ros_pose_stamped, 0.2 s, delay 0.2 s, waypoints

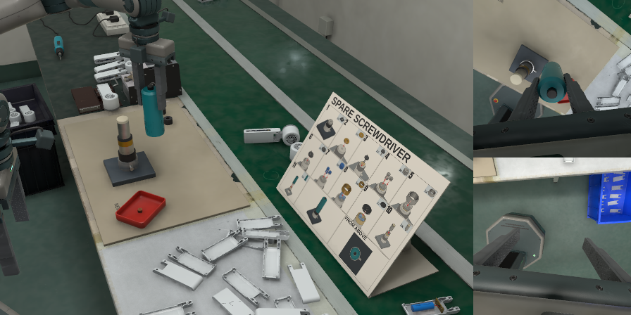R 408 -310 236, 0 0 -100, 0 -100 0, 128. L 675 140 248, 0 0 -100, 80 -60 0, 47. Base. Camera 651 -1083 897, 16 81 -56, 98 -19 0
right_pose: {position: {x: 0.4084, y: -0.3096, z: 0.2361}, orientation: {x: -1.000, y: 0.000, z: 0.001, w: 0.000}}
right_gripper: {position: 0.1280}
left_pose: {position: {x: 0.6755, y: 0.1399, z: 0.2482}, orientation: {x: 0.896, y: 0.444, z: 0.002, w: 0.001}}
left_gripper: {position: 0.0471}
base: {forward: 0.0000, left: 0.0000, turn_left: 0.000}

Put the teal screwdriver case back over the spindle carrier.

right_pose: {position: {x: 0.4087, y: -0.3092, z: 0.2362}, orientation: {x: -1.000, y: 0.000, z: 0.001, w: -0.001}}
left_pose: {position: {x: 0.6125, y: 0.1826, z: 0.2882}, orientation: {x: 0.814, y: 0.581, z: -0.001, w: 0.001}}
left_gripper: {position: 0.0373}
base: {forward: -0.0006, left: -0.0002, turn_left: 0.000}
